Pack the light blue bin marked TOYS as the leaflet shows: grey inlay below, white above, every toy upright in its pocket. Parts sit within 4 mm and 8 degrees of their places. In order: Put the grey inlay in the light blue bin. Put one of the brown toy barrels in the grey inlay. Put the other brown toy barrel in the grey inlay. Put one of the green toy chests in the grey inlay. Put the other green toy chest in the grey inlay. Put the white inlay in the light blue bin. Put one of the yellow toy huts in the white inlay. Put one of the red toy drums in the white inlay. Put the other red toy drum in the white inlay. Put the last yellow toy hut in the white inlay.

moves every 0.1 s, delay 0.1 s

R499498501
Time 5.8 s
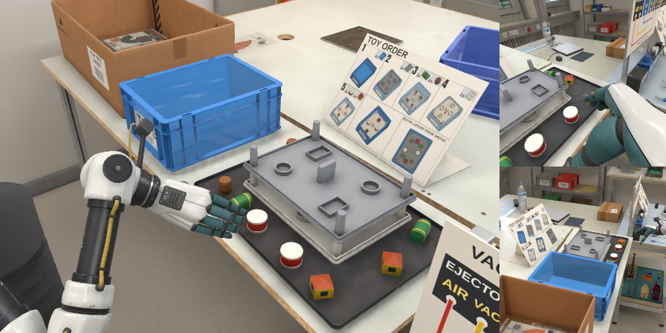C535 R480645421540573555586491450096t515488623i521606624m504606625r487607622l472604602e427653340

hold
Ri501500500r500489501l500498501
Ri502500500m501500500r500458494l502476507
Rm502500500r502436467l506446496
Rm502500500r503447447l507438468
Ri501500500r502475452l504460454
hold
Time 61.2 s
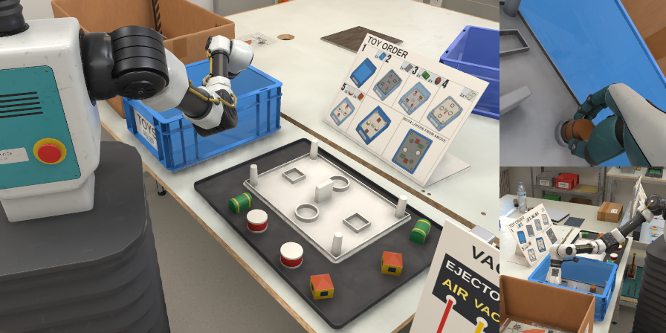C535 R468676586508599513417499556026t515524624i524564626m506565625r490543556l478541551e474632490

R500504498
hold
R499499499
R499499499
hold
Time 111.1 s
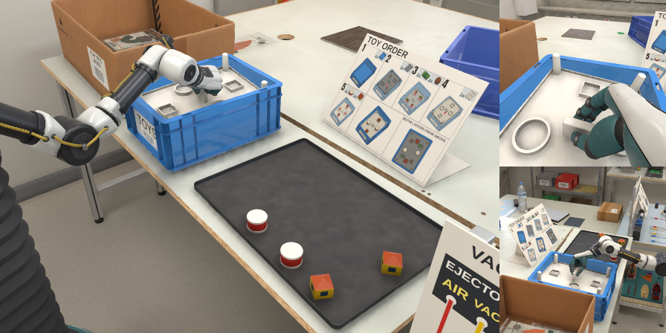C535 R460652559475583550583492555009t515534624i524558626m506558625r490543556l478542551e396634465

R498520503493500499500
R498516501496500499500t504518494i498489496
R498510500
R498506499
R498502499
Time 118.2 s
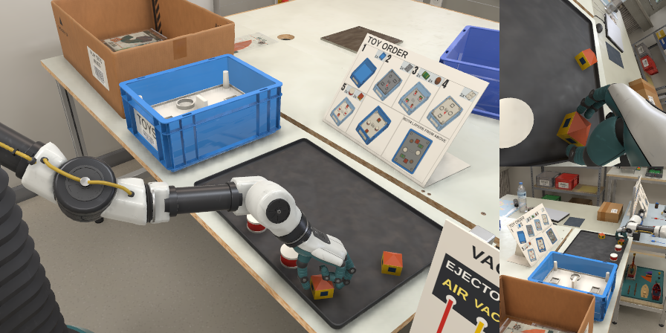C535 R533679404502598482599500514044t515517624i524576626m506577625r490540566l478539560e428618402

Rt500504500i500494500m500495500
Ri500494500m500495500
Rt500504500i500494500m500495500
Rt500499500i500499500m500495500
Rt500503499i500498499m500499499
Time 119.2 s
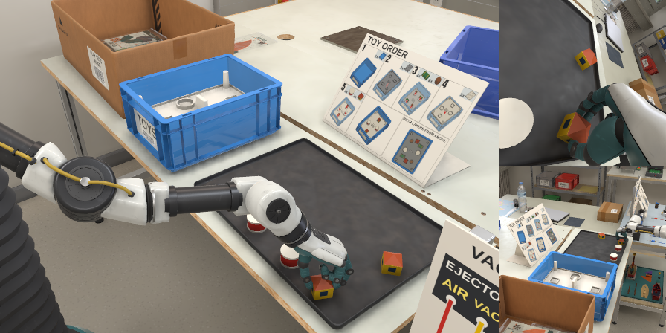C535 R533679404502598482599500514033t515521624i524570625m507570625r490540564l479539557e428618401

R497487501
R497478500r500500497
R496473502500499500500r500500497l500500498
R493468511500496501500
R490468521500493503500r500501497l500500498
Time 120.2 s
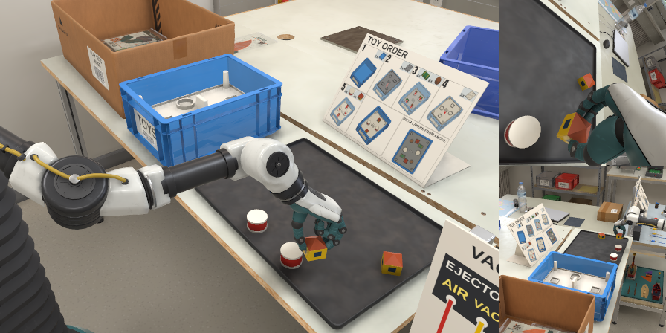C535 R529661416500598481596505526033t515521624i524569625m506570625r490541557l479540552e428612393

Rr500502499l500501499
hold
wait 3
R497497500
hold
hold
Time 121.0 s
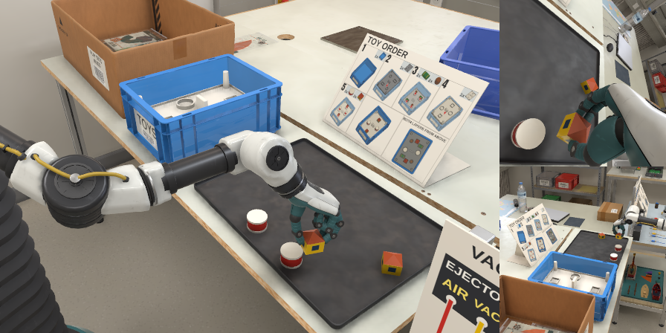C535 R528660417499598482596506528033t515521624i524569625m506570625r490543556l478542551e428612392

hold
R495496506500498500500
R492493513500496501500
R487489522500493502500
R484486529500490502500
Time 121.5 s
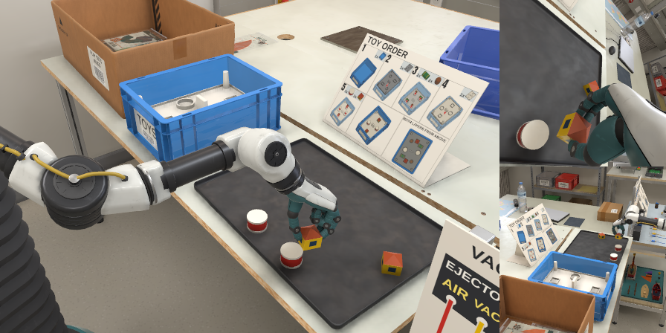C535 R526659421499598482594507533033t515521624i524569625m506570625r490543556l478542551e428612392

R479482537501487503500
R475479543501484503500
R472477547501482503500
R471478547501482503500
R470478548501482503500
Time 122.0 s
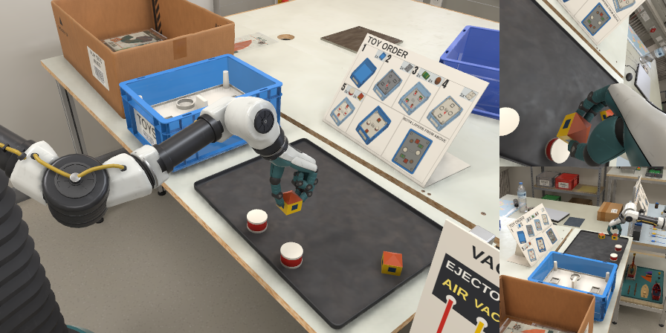C535 R517651440500598482584510554033t515521624i524569625m506570625r490543556l478542551e429612393

R469479547501482503500
R469479546501481503500
R468480546501480502500
R468480546501480502500
R467481547501480501500
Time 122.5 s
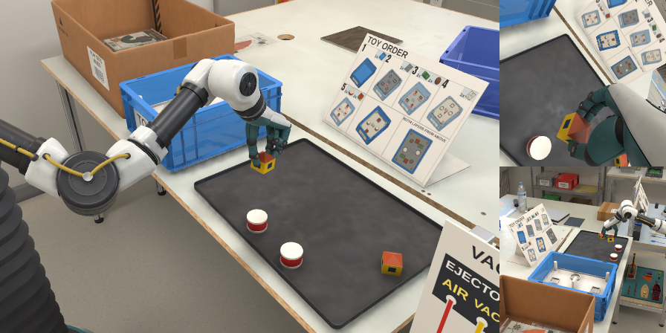C535 R502641465502599484560512579033t515521624i524569625m506570625r490543556l478542551e429618406

R467482547501480501500
R467484546501480501500
R467485545500480500500
R466486545500480500500
R465487545501480499500
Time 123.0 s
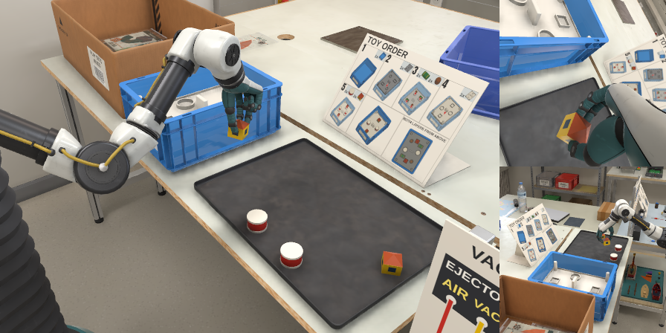C535 R487634488506599486530512595033t515521624i524569625m506570625r490543556l478542551e427623427

R465488544501480499500
R464490544501480499500
R462492543501480499500
R461494542502481498500
R460496542502481498500
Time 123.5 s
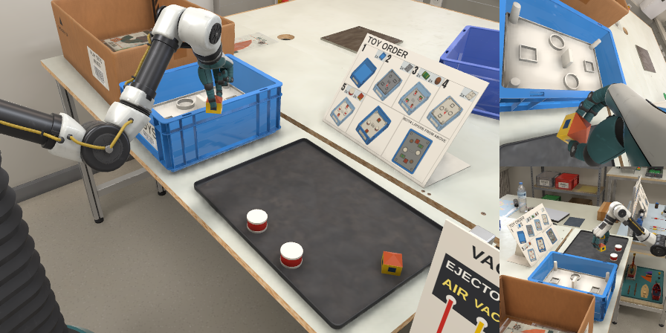C535 R471630510512599491497510599033t515521624i524569625m506570625r490543556l478542551e419625448

R459499542503480498500
R458504540503480498500
R459511537503481499500
R459518535503482500500
R459525533504482500500
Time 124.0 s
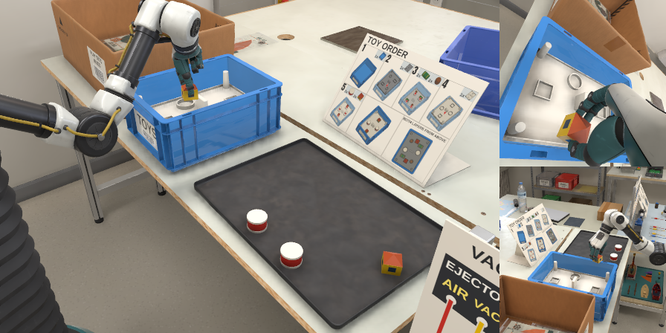C535 R452634530516599500466506594033t515521624i524569625m506570625r490543556l478542551e407627463

R461530529504483500500
R464532524504485500500
R469533519504487500500
R477531514503491500500
R485528509502494500500
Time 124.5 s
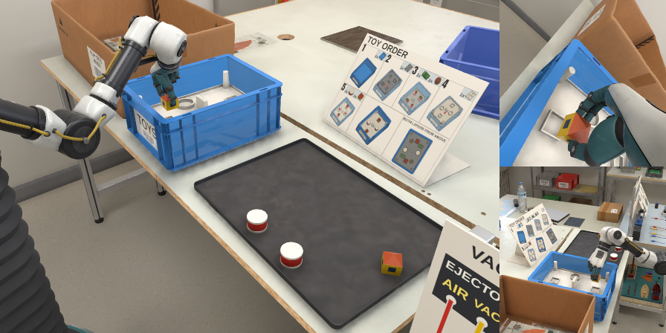C535 R438649542516598509445501584033t515521624i524569625m506570625r490543556l478542551e397632467

R492522504
R496516500
R498508499
hold
R499498500
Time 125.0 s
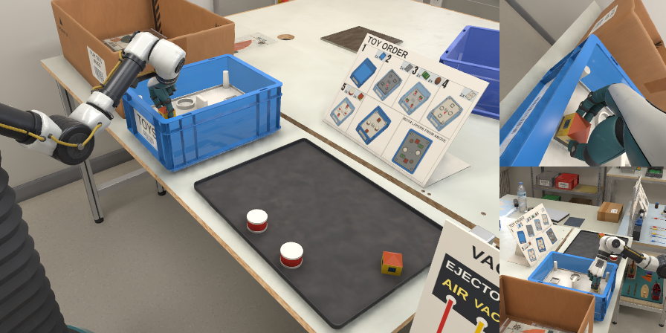C535 R435658544515598511442500582033t515521624i524569625m506570625r490543556l478542551e393635466

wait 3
R499499500501500500500
R500500500
R500501499
R499502499
R499504499
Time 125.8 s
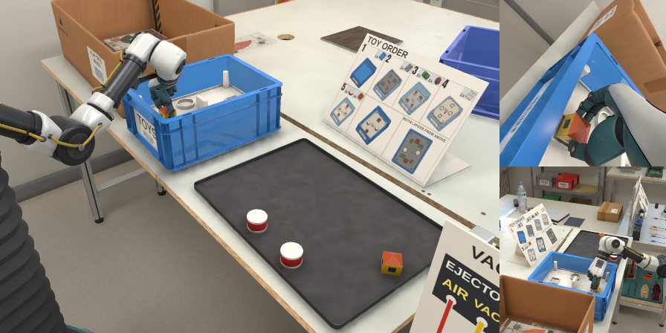C535 R436659544515598512442499582033t515521624i524569625m506570625r490543556l478542551e394635466

R498507500
R499508500t500514497m501494498
R498508500
R499504499
hold
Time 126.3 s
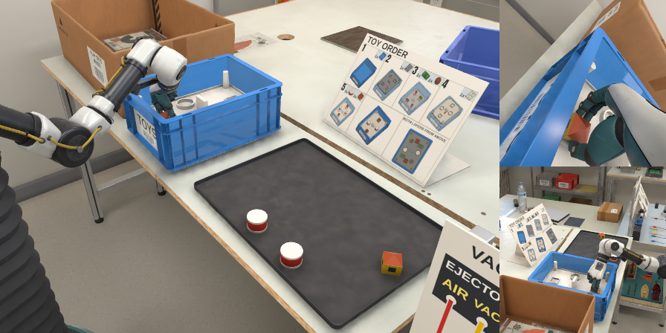C535 R436663544515598512442499582033t514521624i524569625m507570625r490543556l478542551e393636465

hold
Rt501507499i499496499m500497499
Rt501500500i499500500m500499500
Rt500498500i500502500m500502500
Rt500496500i500504500m500504500
Rt500493500i501509500m500508500r500499502l500499501
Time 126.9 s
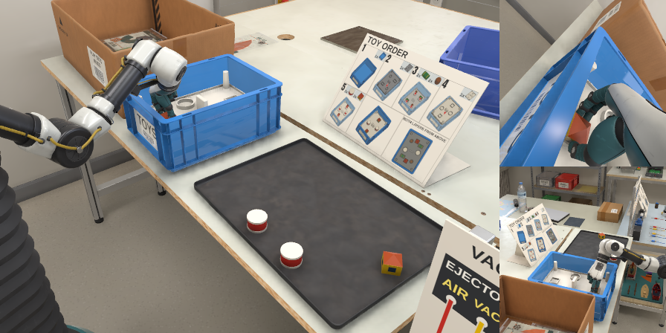C535 R436663544515598512442499582036t514520624i523570625m507571625r490543556l478542551e393636465

Rt501494500i500508500m499507500r500497503l501498505
R498498500t501497500i500505500r500498506l500499504
Rt501500500r500499504l501498504
R498495500l500499505
R499488500r500501504l501499504
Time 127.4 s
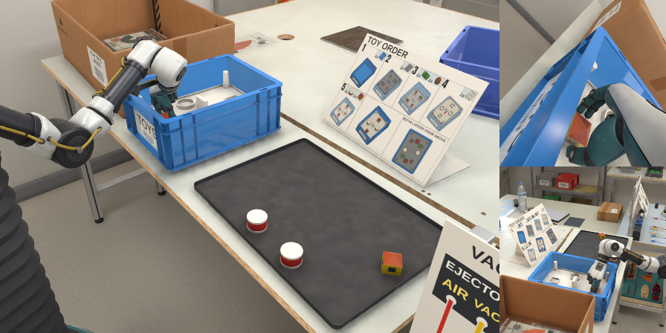C535 R436663544515598512442499582050t515514624i524579625m506579625r490540561l478539555e393636465

R499477500
R500467499
R506460493499501500500r500500502l500500501
R517455484498503499500r500499501
R528457475497504499500r500499501
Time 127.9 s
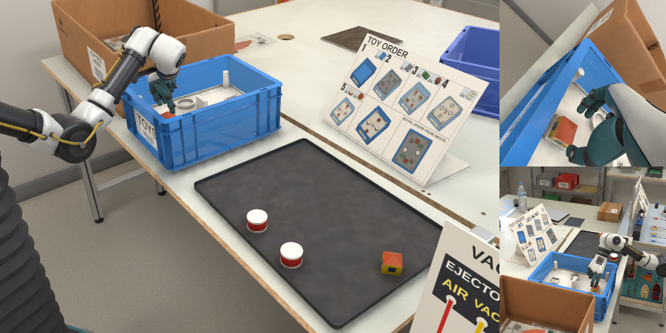C535 R437652543515598511443499582049t515514624i524579625m506579625r490541565l479539559e395633467

R534461468497505499500
R537470463497506500500
R539478460497506501500
R540486458497506501500t500493500i500507500m500507500
R540492456498506502500
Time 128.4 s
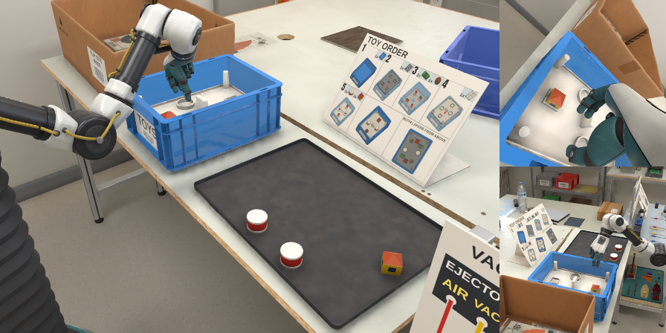C535 R453636527517598505450504586049t515514624i524579625m506579625r490540566l478539560e411627459

R539496455498507502500
R538500453499507502500t500498500
R537503452500507502500
R536505451500507502500
R535506451501508502500
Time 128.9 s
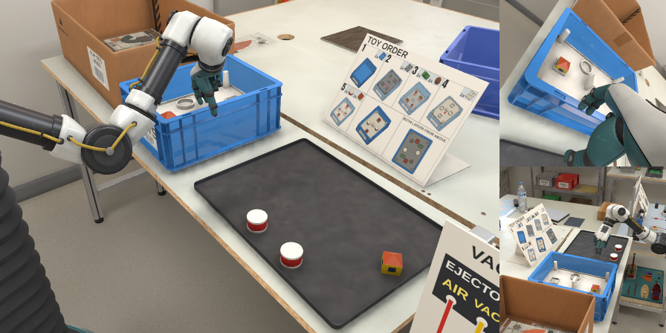C535 R474635502513599501461504592063t515508624i524585625m506586625r490540566l478539560e427621433

R534507451501508502500
R533509450501508502500
R532510449501509502500
R531511449502510501500
R531512449502511501500
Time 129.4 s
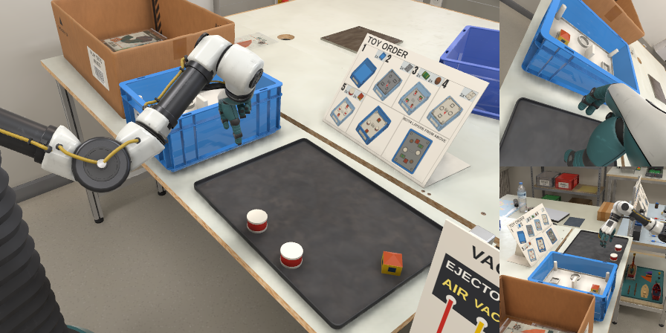C535 R490640477510600501474501597063t515508624i524585625m506586625r490540566l478539560e432614409

R530514449501512500500
R529515449501512500500
R528517450500513499500
R528518451500514498500
R527520451500515497500
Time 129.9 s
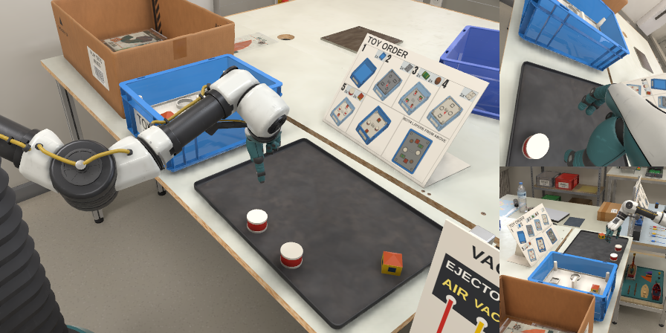C535 R505648452510600501494499600063t515508624i524585625m506586625r490540566l478539560e432606393

R526522451500516496500
R524525453499516496500
R520526459499515496500
R515527467499513497500
R510527476499509497500
